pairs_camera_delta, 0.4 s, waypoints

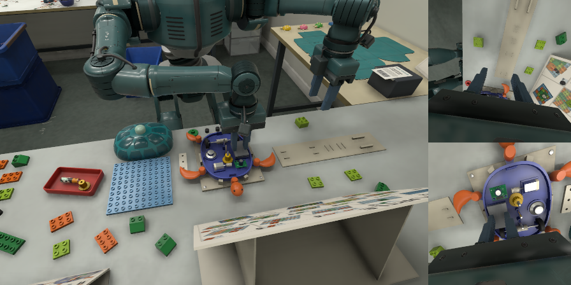R 72 8 651, 3 71 70, -98 14 -11, 21. L 274 -115 599, 1 70 71, 18 70 -69, 53. Base. Camera 1316, -2 -71 -71

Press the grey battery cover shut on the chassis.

R: position x=-1 y=-3 z=-2 rotation rx=+0.7 ry=-0.3 rz=-0.4 grip=-1 | L: position x=+0 y=+1 z=+0 rotation rx=+0.1 ry=+0.1 rz=-0.5 | base forward=-1 left=+0 turn_left=+0.0
